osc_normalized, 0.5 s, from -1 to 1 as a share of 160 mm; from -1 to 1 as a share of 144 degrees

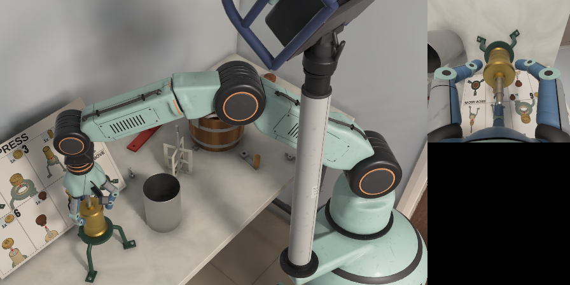R 228 599 201, 1 0 -100, 29 96 0, 66, tips 0 -41 146, 35 21 147, -35 20 146. Base. Camera -568 685 1205, 62 -32 -72, -44 -90 2

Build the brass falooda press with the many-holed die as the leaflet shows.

[0.000, 0.000, 0.000, -0.002, 0.001, 0.442, 0.08, 0.000, 0.000, 0.000, 0.000, 0.000, 0.000, 0.000, 0.000, 0.000, 0.000, 0.000, 0.000]
